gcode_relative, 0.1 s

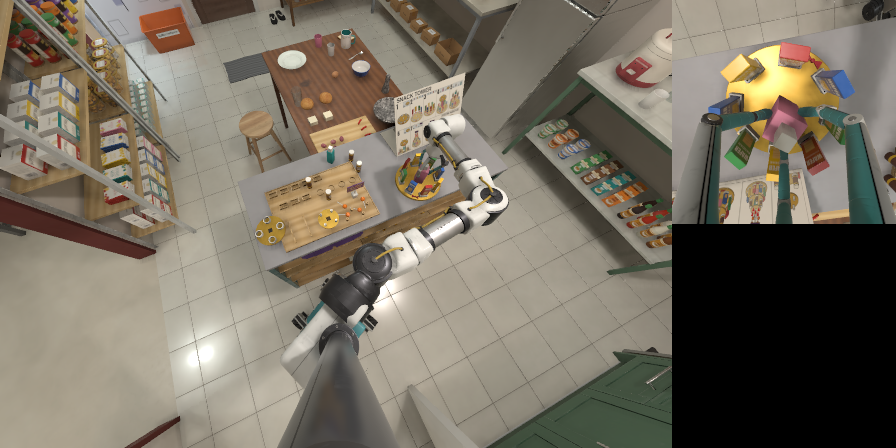R 121 -840 89, 1 2 -100, 91 41 1, 45, tips 0 -26 199, 26 16 199, -25 15 200. Base. Head -50 68. Camera 21 -57 1040, 24 -28 -93, -76 -65 0

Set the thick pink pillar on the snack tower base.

G91 G1 X0.0 Y0.0 Z0.0 A0.0 B0.0 C0.0 S51.5
M100 (thumb) 0.0 -1.0 0.0
M100 (index) 1.0 0.6 0.1
M100 (middle) -1.1 0.2 0.1
